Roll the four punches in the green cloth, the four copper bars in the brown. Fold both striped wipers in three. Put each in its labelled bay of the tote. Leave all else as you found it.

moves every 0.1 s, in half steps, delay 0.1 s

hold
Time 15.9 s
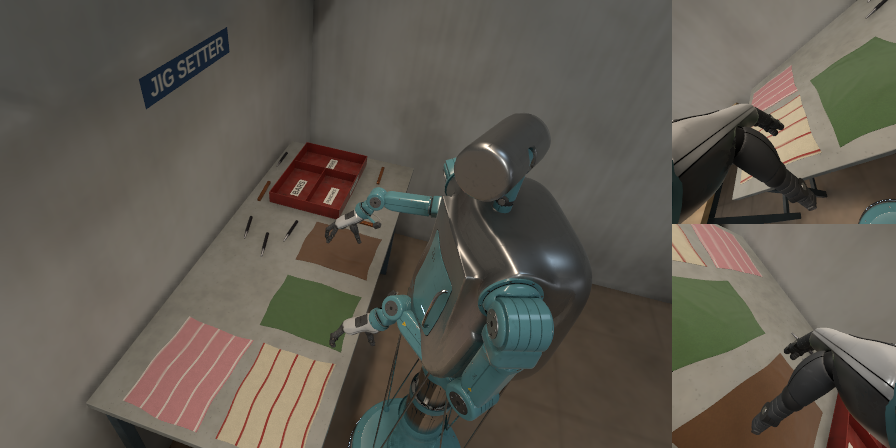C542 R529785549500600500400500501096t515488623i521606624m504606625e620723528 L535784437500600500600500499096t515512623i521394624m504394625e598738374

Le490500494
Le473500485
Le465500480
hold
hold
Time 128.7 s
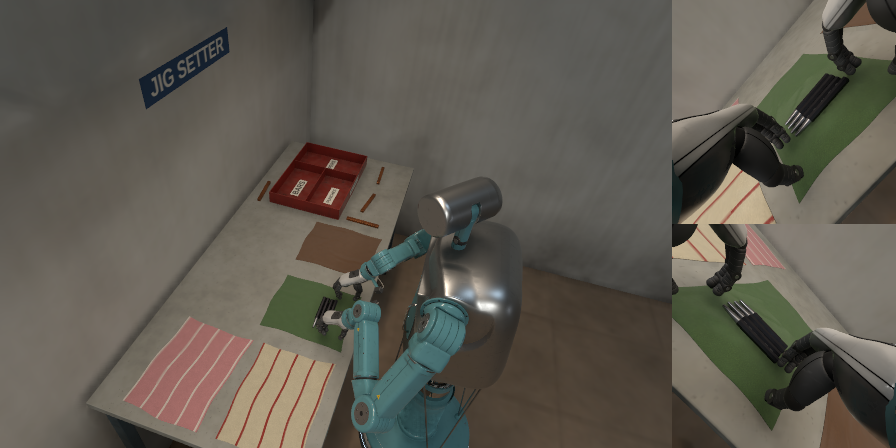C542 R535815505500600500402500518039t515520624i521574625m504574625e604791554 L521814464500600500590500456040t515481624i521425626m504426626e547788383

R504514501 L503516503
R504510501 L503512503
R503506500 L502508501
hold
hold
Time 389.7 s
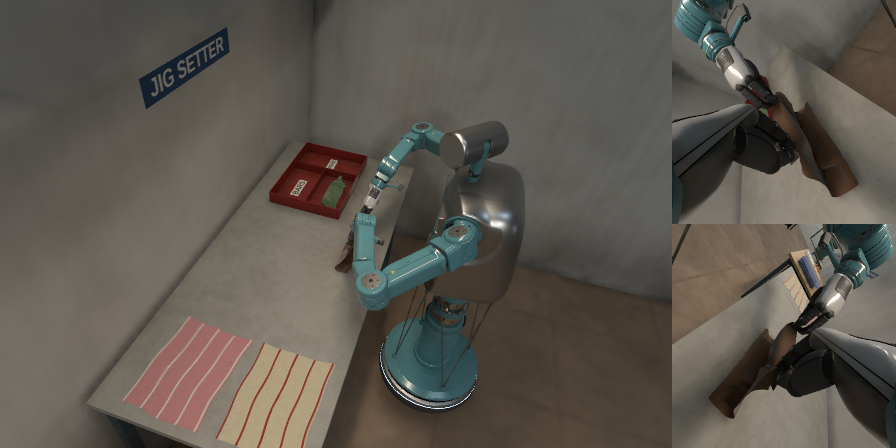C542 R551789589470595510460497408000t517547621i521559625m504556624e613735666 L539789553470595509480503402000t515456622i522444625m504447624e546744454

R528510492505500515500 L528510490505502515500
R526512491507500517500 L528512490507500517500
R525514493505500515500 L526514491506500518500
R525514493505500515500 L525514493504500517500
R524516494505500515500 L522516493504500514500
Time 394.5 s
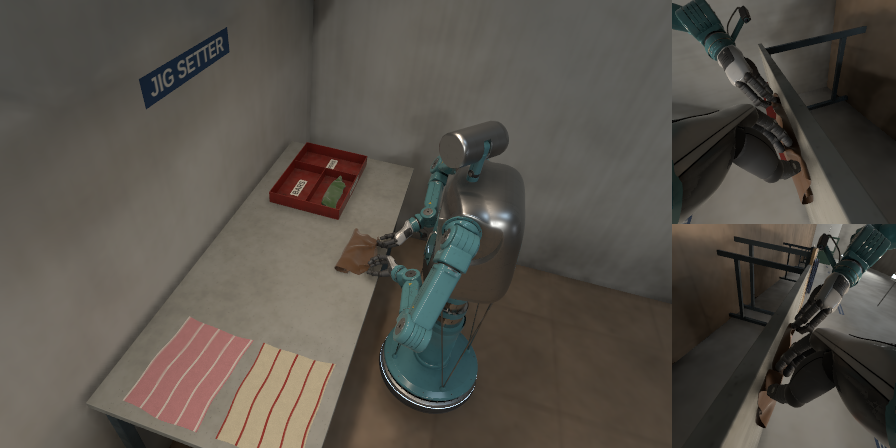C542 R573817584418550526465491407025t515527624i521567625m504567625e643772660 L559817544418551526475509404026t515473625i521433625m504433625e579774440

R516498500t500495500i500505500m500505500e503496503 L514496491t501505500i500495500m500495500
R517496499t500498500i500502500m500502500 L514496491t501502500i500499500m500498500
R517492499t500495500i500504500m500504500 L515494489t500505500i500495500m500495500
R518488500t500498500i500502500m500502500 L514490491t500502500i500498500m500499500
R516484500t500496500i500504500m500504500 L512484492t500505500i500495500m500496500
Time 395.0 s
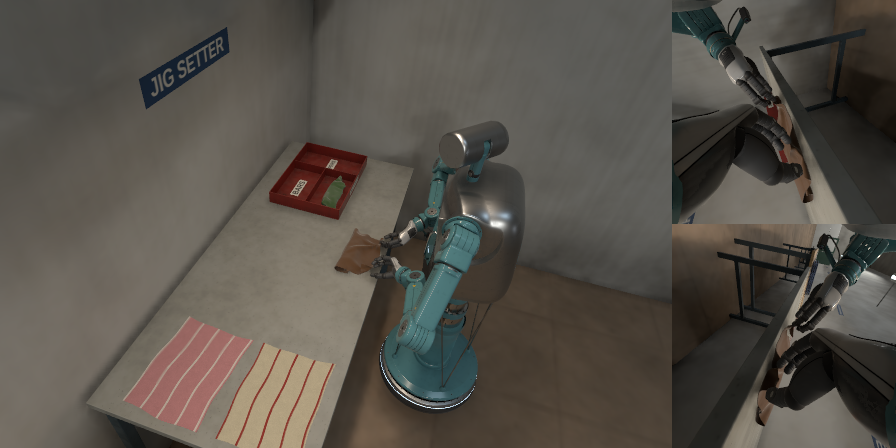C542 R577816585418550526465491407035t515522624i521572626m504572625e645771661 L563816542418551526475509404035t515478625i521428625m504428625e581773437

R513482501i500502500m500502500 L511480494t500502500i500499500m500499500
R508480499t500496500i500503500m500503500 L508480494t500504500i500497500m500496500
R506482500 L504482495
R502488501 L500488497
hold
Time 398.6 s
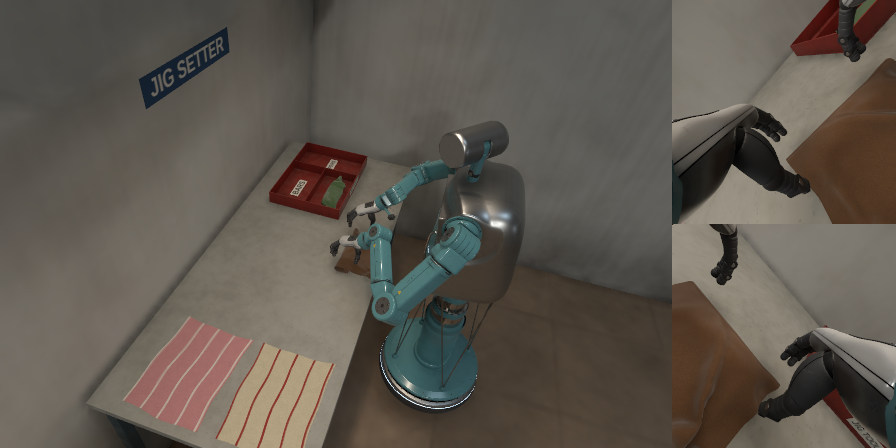C542 R550808596493600503402492519071t515503624i521590626m504590625e618773650 L533808549492600502591508459074t515497625i521409625m504409625e565781467

R499502502497514492500 L497502500498486490500
R500502500498506496500
hold
R500500500
hold
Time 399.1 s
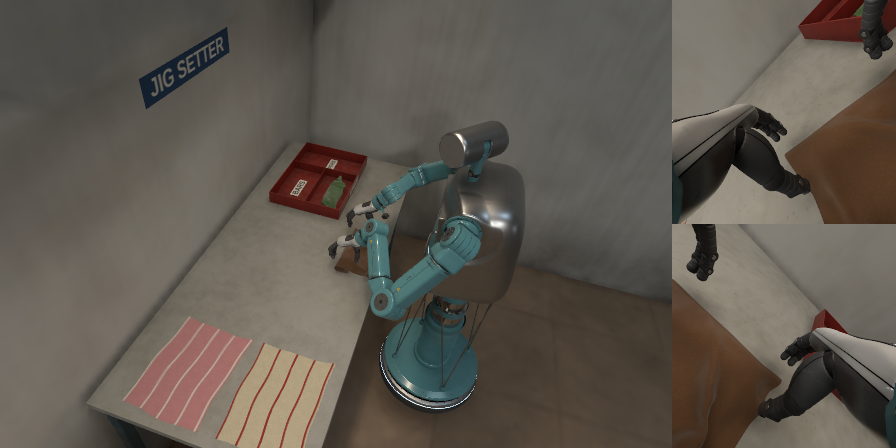C542 R550808596500600500405500530072t515503624i521590626m504590625e616774647 L533808549499600500595501469074t515497625i521408625m504409625e565782472

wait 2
R500502500 L500502500
R500508500 L500506500
R500514500 L500514500
R500520500 L500520500e501500496
R498522499 L500522500
R498524499 L499522502
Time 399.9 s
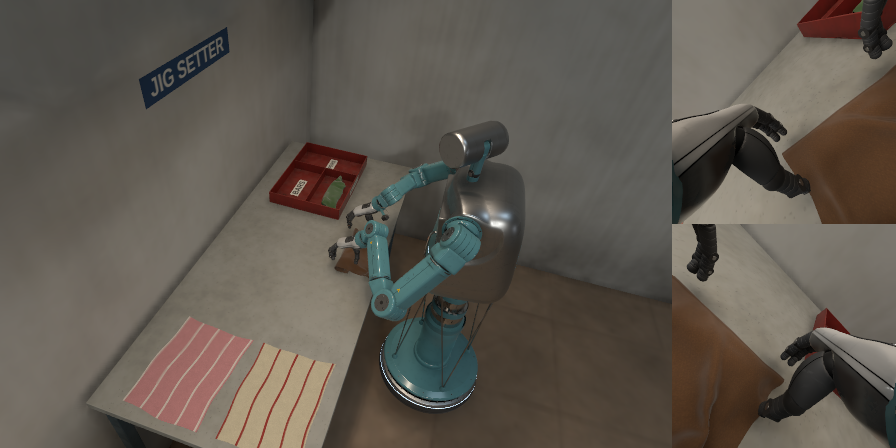C542 R549811596500600500405500530072t515503624i521590626m504590625e616775647 L533811549499600500595501469074t515497625i521408625m504409625e565782471

R498522499 L500524500
R500522500500502500500 L500524500
R500522500 L500522500
R500522500 L500522500498500499500
R500516500 L500516500
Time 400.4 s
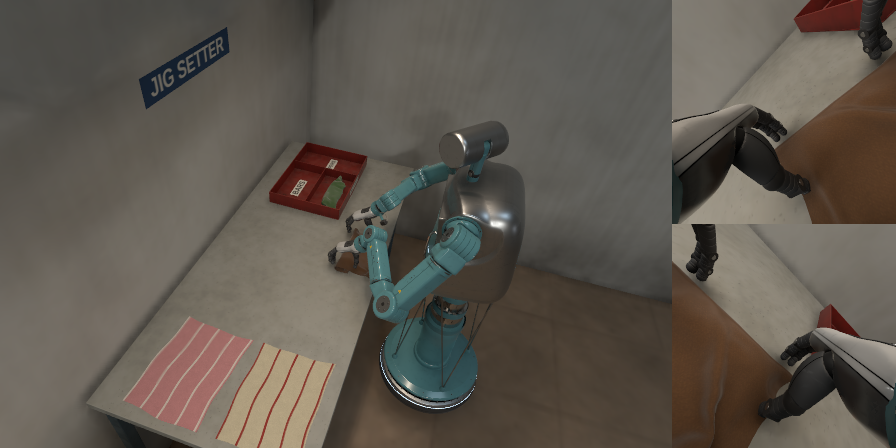C542 R549817596500600500405500531072t515503624i521590626m504590625e618777646 L532817549499600500595501469074t515497625i521408625m504409625e567784470

R500510500 L499510502
hold
L500502500
hold
hold
Rt500501500 Lt500501500
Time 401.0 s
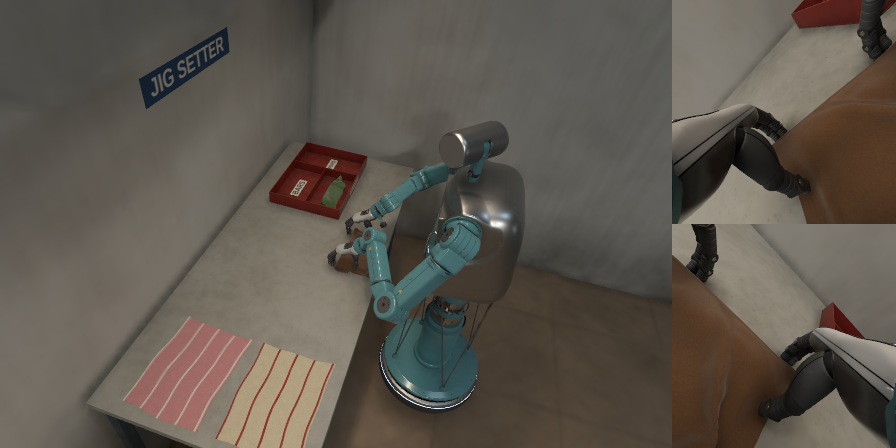C542 R549819596500600500405500531072t515503624i521590626m504590625e619778646 L532819550500600500595500469074t515497625i521408625m504409625e568784470

Rt501509500i500496500m500497500 Lt500491500i500506500m500503499
Rt500502500i500499500m500498500 Lt500499500i500502500m500502500
Rt500506500i500496500m500497500 Lt500493500i500505500m500503500
Rt500498500i500499500m500499500 Lt500502500i500499500m500501501
Rt500498500
Rt500499500 Lt500502500i500501500
Rt500507500i500497500m500498500 Lt500492500i500507500m500503499
R500502500t500502500i500499500 Lt500500499i500502500m500502500
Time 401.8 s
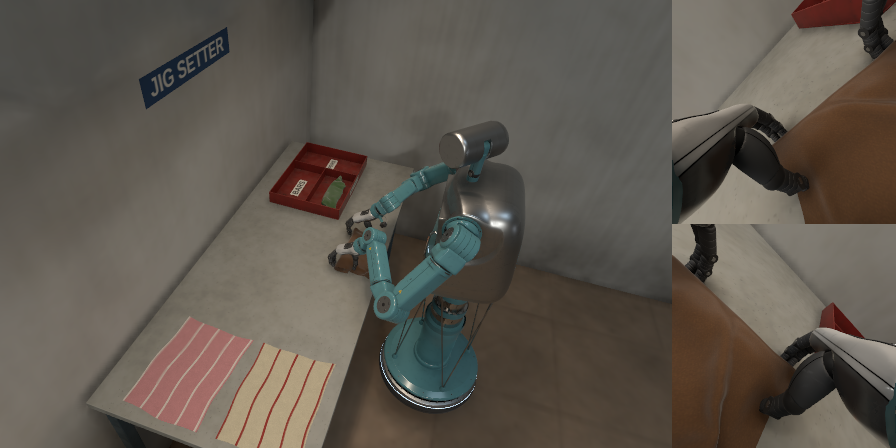C542 R549819596500600500405500531065t515507624i521587626m504588625e619778646 L532819549500600500595500469068t515494625i521412626m504411626e568784470

Rt500506500i500496500m500497500 Lt500495500i500504500m500503500
Rt500498500i500499500 Lt501488499i500509499m500507499
Rm500499500 Lm500506499
Rt500499500 Lt501481497i499513498m500509498
Rt500507500i500496500m500498500 Lt500488498i500510499m500508499
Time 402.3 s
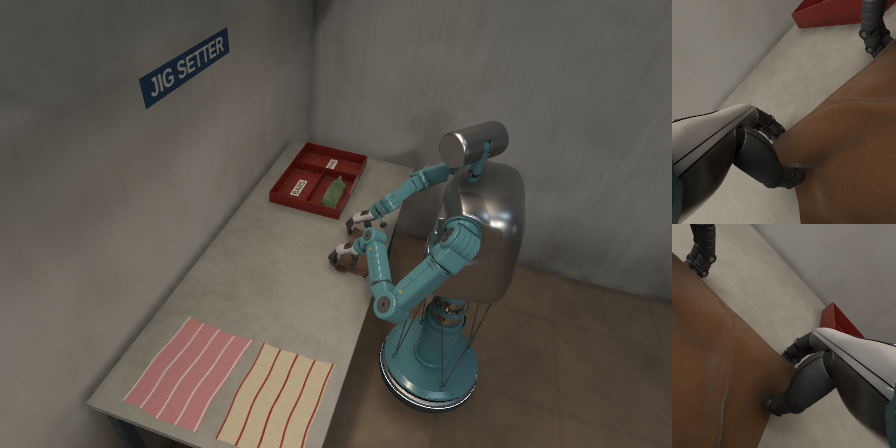C542 R549819596500600500405500531059t515511625i521584626m504585625e619778646 L532819549500600500595500469046t516482624i521423625m504419625e568784470

Rt500502500i500498500 Lt500495499i500506500m500507500
Rt500507500i500496500m500497500 Lt499501501m500505501
Rt501520496i499486498m500491498 Lt499503501i500500501m500502501
Rt502534491i499478495m500487497 Lt499507501i500495501m500498501
Rt502529491i500480495m500487497 Lt500511501i500491501m500494501
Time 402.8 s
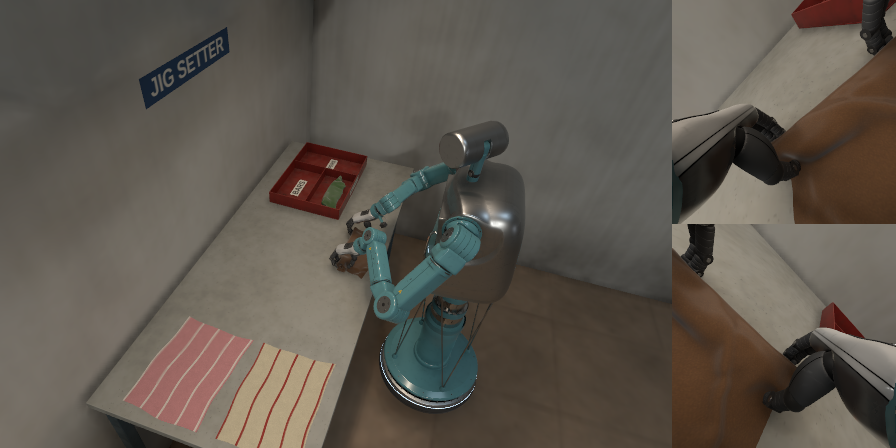C542 R549819596500600500405500531044t515520624i521577625m504580625e619778646 L532819549500600500595500469029t516473623i521432625m504428625e568784470

Rt501512497i500490498m500491499 Lt500511501i500490500m500493500
Rt499496503i500499501m500496501
Rt499492504i500501502 Li500497500m500498500
Rt499492504m500499502
Rm500498501
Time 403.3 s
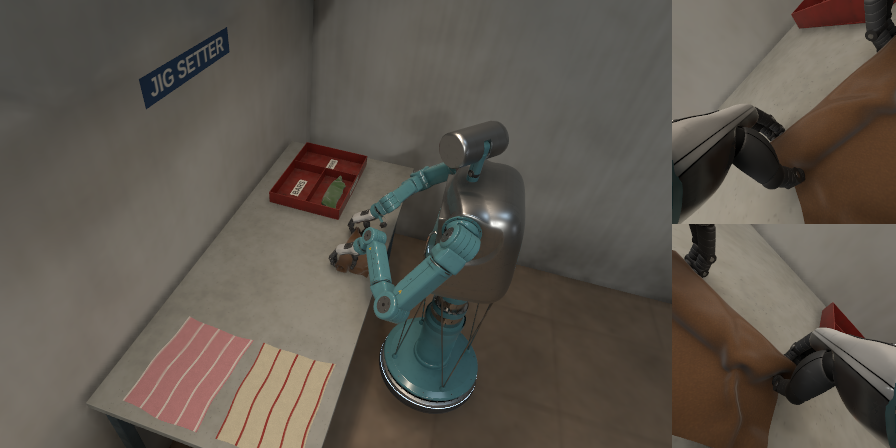C542 R549819596500600500405500531010t516539621i521562623m504567624e619778646 L532819549500600500595500469049t515485624i521421625m504421625e568784470

Rt500495502i500502501m500499501 Lt500497500i500501500
Rt500492501i500506501m500504500 Lt501488498i500507499m500503499
Rt500487501i500510501m500509500 Lt501478496i500513498m500507498
Rt500487501i500510501m500509501 Lt502475494i499516497m500509498
Lt501486497i500510499m500507499
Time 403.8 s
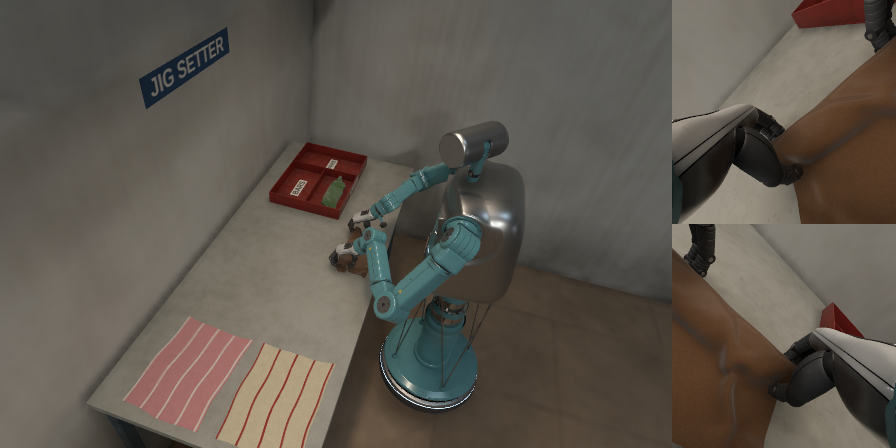C542 R549819596500600500405500531027t515527624i521569625m504570625e619778646 L532819549500600500595500469034t516474623i521427624m504424624e568784470

Rm500502500 Lt500497500i500503500m500505500
Lt499505503i500499501m500503501
Lt499506503i500498501
Lt499505502
Lt499503501m500501501
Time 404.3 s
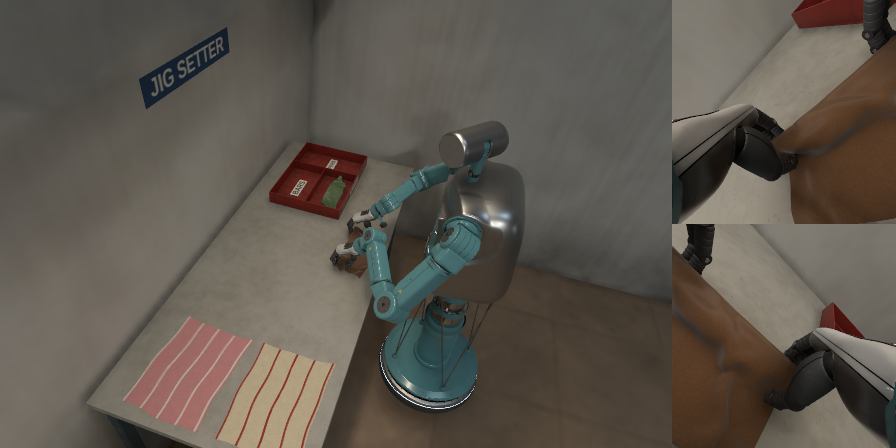C542 R549819596500600500405500531041t515519625i521575626m504575625e619778646 L532819549500600500595500469017t516465622i521435624m504432624e568784470

Rt500504499i500497499 Lt500503501
Rt500512498i500493498m500497499 Lt500506501i500497501m500498501
Rt501518496i500489498m500495499 Lt500510501i500494501m500495500
Rt501519496i500488498m500494499 Lt499510501i500493501m500495500
Rt501511498i500493499m500495500
Rt500501500i500498500 Li500498500
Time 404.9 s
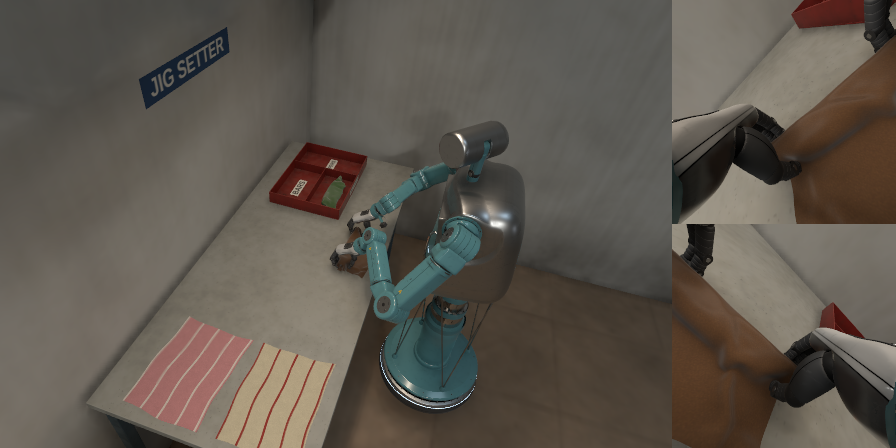C542 R549819596500600500405500531021t516532622i521566624m504572624e619778646 L532819549500600500595500469030t516474624i521430625m504429625e568784470

Rt499496502m500498500 Lm500499500
Rt499495502i500501501m500499500 Lt500501500
Rt499496502i500501501 Lt500495500i500502500m500501500
Rt500494501i500503501m500501500 Lt501488498i500507499m500504499
Rt500491501i500505501m500502501 Lt502480495i500512497m500507498
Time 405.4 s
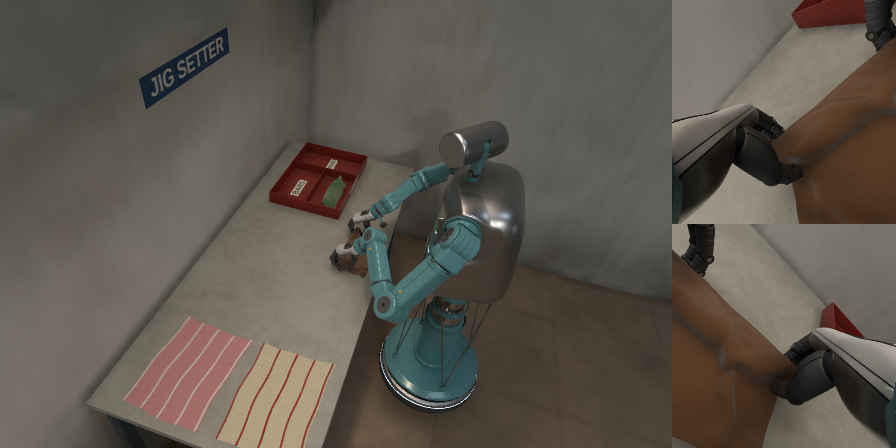C542 R549819596500600500405500531016t515534623i521563624m504567624e619778646 L532819549500600500595500469036t515478625i521427625m504427625e568784470

Rt500491501i500505501 Lt502480494i500513497m500508498
Lt501491498i500506499m500504500
Ri500502500 Lt499501501i500500501
Rt500501500i500499500 Lt499504502
Rt501511498i500493498m500497499 Lt499504502m500501501
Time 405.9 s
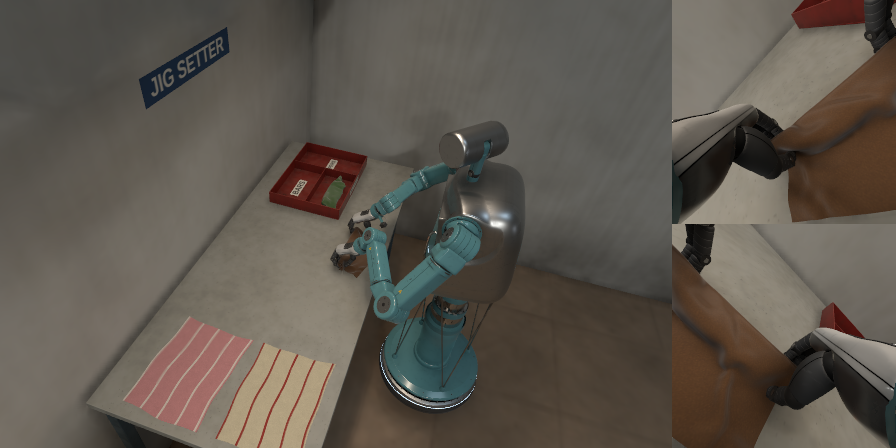C542 R549819596500600500405500531029t515524624i521569625m504569625e619778646 L532819550500600500595500469009t517460621i521438624m504435624e568784470

Rt502522494i500486496m500493498 Lt499504501
Rt503530489i499481494m500490497 Lt500503501
Rt503527489i499483494m500490497 Lt500499500i500502500m500502499
Rt502521490i499484494m500492497 Lt500497500i500503500
Rt503522489i500482493m500493498 Lt501488496i500508498m500504498
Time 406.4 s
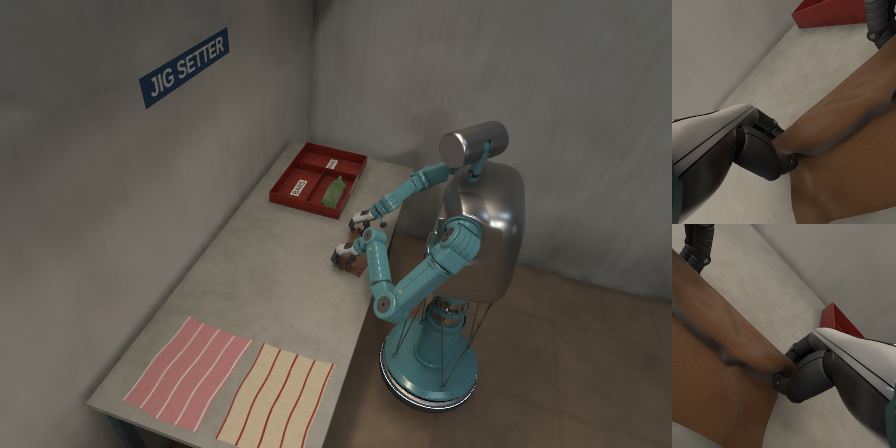C542 R549819596500600500405500531003t516542620i520559623m504560623e619778646 L532819549500600500595500469013t516464623i521438624m504436625e568784470

Rt503523489i500481493m501493498 Lt502478490i499515494m500508497
Rt503524488i499480492m501492498 Lt504473486i499519492m501510496
Ri497480492m501491497 Lt503476488
Rt503526487i497479491m500490496 Li499519492m500507498
Ri499478490 Lt503476488m500507498
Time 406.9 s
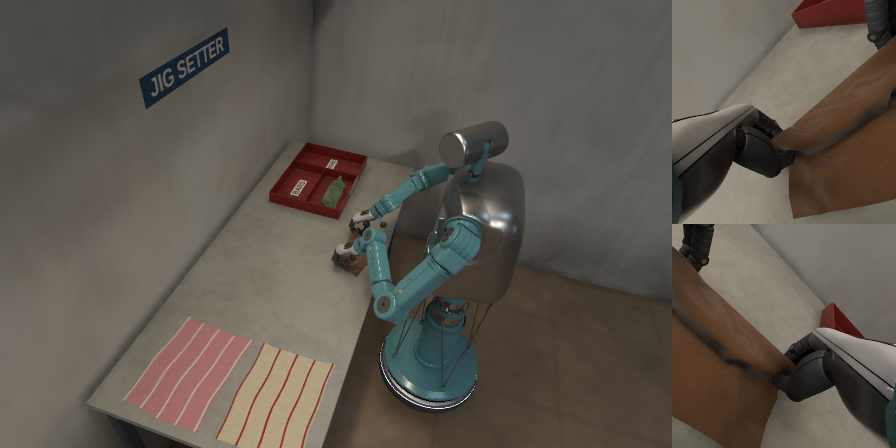C542 R549819596500600500405500531001t516542621i521559624m505558624e619778646 L532819550500600500595500469000t516457621i521441624m505442622e568784470

Rt504527486i502477490m500491496 Lt503475487i499521491m500508497
Rm501490496 Lt504474486i501522491m500508497
hold
Lm501508497
Rt504528486i501476490 Lt505473486
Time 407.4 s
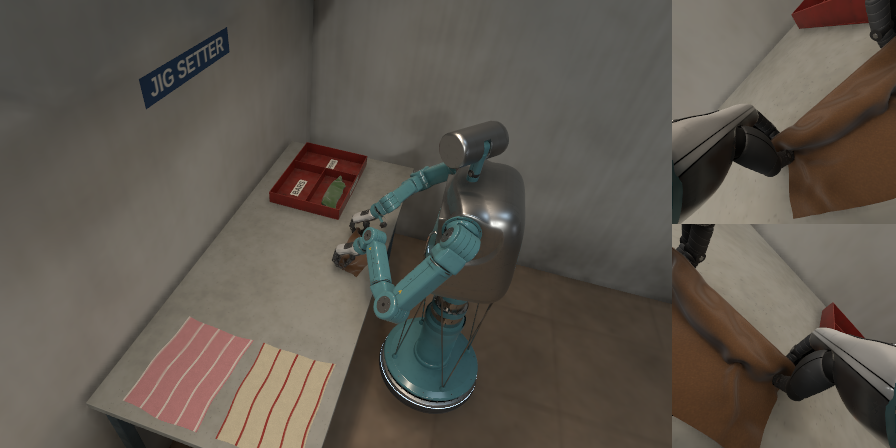C542 R549819596500600500405500531001t516542622i519559625m504557624e619778646 L532819550500600500595500469000t515456621i516441624m503444623e568784470

Li504523490
Rt504528485m500490495
Rt504529484i500475489 Lt504472485m501509496
Rm501489495
R500500500 Li501524489
Rt503530484i499475488 L500500500
R500498500 L500498500
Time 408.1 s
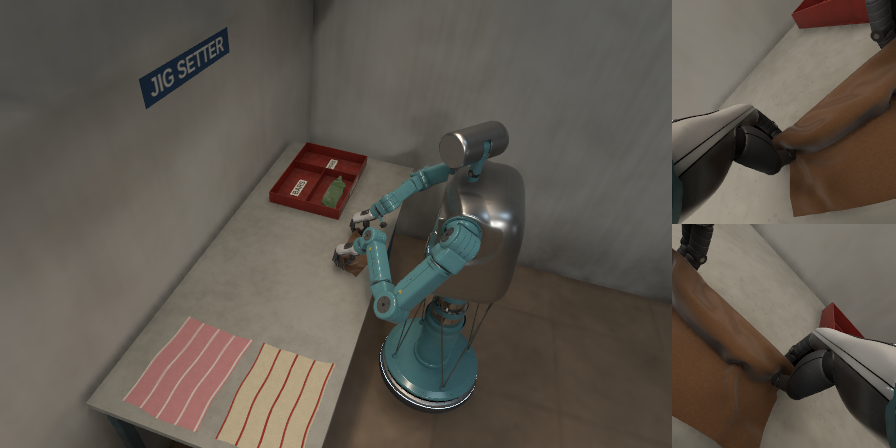C542 R549819596500600500405500531000t517542622i521558625m504556624e619778646 L532819549500600500595500469000t517456622i519441625m505445624e568784470

R500494500 L500494500
R500490500m500489495 L502490501
R498488499 L502488501
R498488499 L502488501
R498488499t503531483i498475488 L502488501
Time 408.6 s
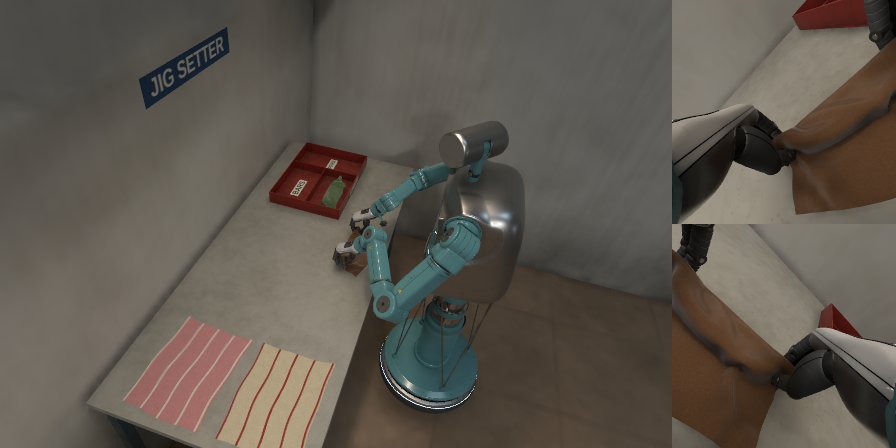C542 R549817596500600500405500531000t517542623i521558625m504555624e618777646 L532817550500600500595500469000t517456622i519441625m505445624e567784471

R498486499 L502488501
R500486497 L503488503
R500486497e490490502 L503488503
R498486499 L502486501
R497486497i497474488 L500486503
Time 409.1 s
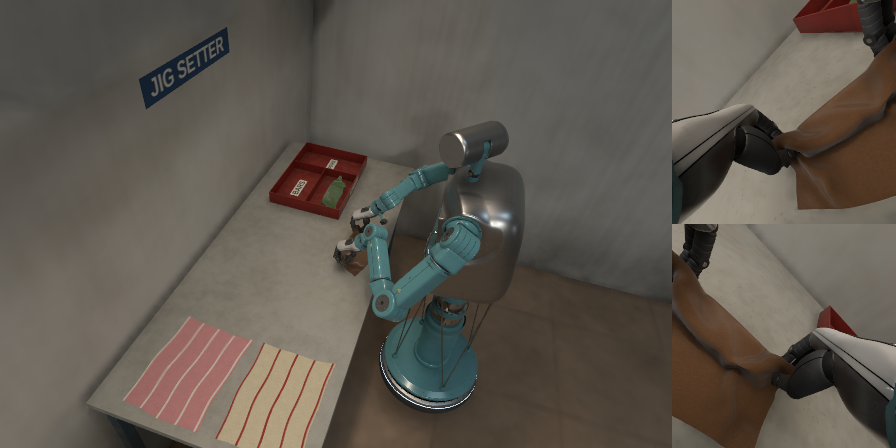C542 R549814595500600500405500531000t517542623i522558626m504553624e617776646 L533814550500600499595500469000t517456622i519441625m505445624e566783472

R497486497 L500486503
R497484497 L500486503
R498488499t503531483m501491496 L502488501
R498490499 L502490501
Rt503532483 L500490500
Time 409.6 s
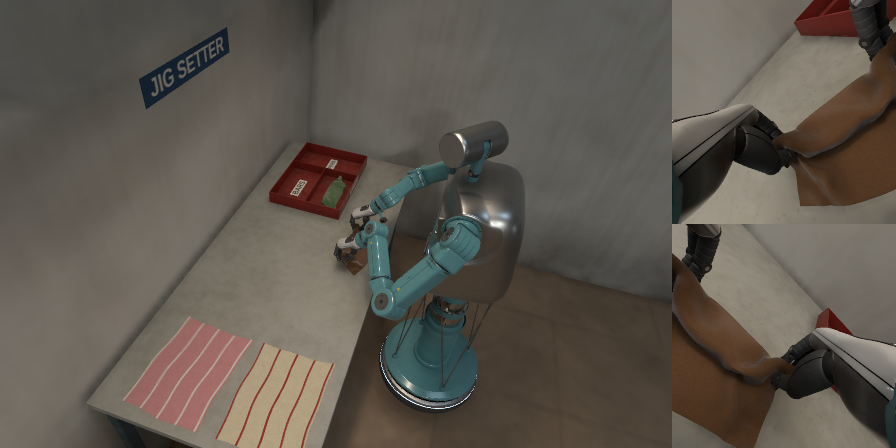C542 R548812594500600500405500531000t517542623i522558626m504553624e615775645 L533812551500600499595500469000t517456622i519441625m505445624e566783473

Ri497474487
hold
Ri497473487
Rt503532482
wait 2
Rm500490495
hold
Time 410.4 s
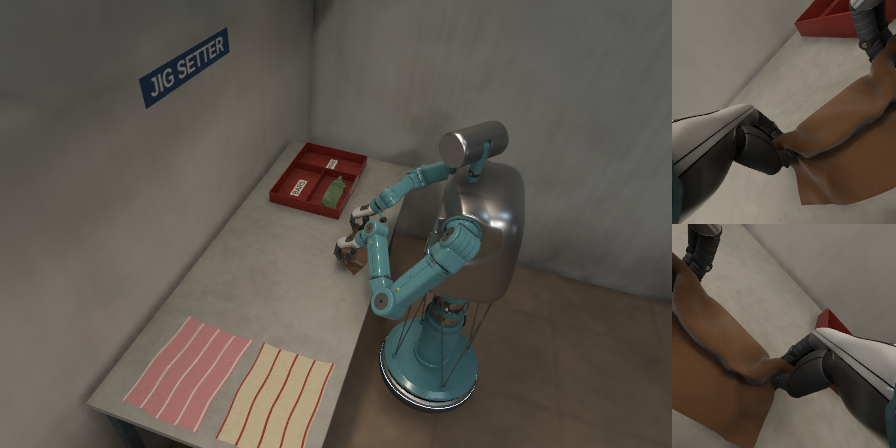C542 R548811594500600500405500531000t517542623i522558626m504553624e615775645 L533811551500600499595500469000t517456622i519441625m505445624e565783473

Rt503533482m501491495 L503498500
hold
hold
hold
R502492501 L500492500
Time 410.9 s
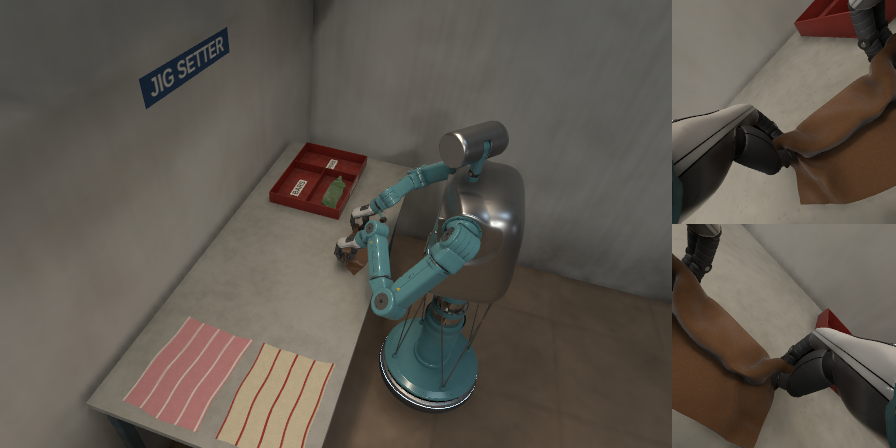C542 R548811594500600500405500531000t517543623i522558626m504551624e615775645 L533812551500600499595500469000t517456622i519441625m505445624e566783473

R502488501 L500488500
R499482502 L498482499503498500500
R497478500500498500500 L497478500
R496474502 L497474500
R496474502 L496474502
